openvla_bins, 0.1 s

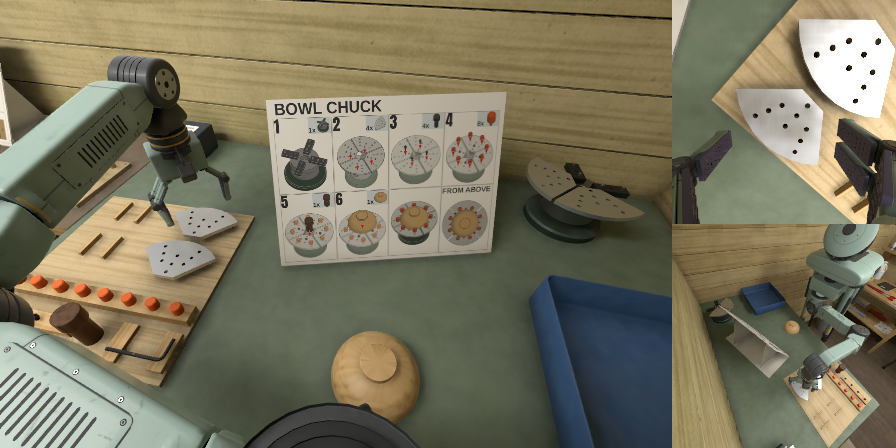R -281 -36 625, 0 71 71, -83 40 -39, 107. Base. Head -2 45. Camera 1330, 0 -71 -71

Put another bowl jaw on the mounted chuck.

128 132 131 128 128 128 228 128 128 128 128 128
